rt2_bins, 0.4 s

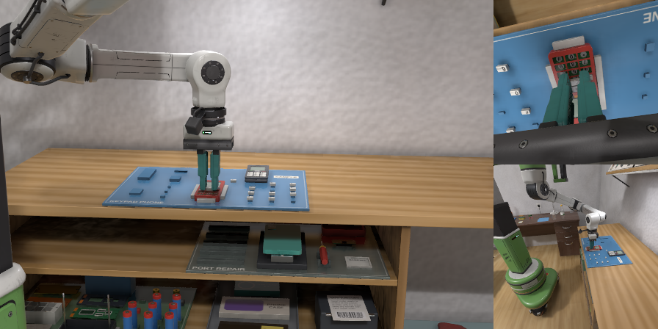R 668 22 33, 0 0 -100, -27 96 0, 12. Base. Camera -453 -466 366, 91 33 -23, 34 -94 1

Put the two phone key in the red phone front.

0 128 128 130 128 128 128 228 128 128 128
